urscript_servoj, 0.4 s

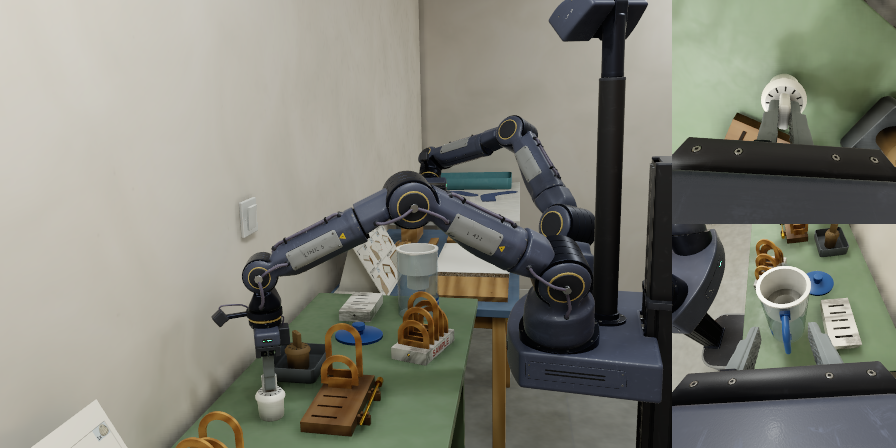R joints 38 35 13 63 21 103 -120, 470 -347 271, -9 81 -58, 99 11 0, 56. L joints 17 53 -13 53 -8 66 9, 586 453 75, 0 0 -100, 52 -86 0, 12. Torso joints 512. Base. Camera -6 1495 628, 38 -91 -20, -93 -37 -5
servoj([0.6714, 0.6040, 0.2278, 1.0985, 0.3694, 1.8038, -2.1000]) # right
rq_move(126) # right
servoj([0.3048, 0.9268, -0.2288, 0.9300, -0.1459, 1.1480, 0.1612]) # left
rq_move(228) # left
set_torso([0.512])
set_base([0.000, 0.000, 0.0000])

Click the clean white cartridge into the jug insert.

servoj([0.6721, 0.6036, 0.2278, 1.0994, 0.3694, 1.8037, -2.1010]) # right
servoj([0.2936, 0.9017, -0.2303, 0.9240, -0.1474, 1.1808, 0.1626]) # left
rq_move(254) # left
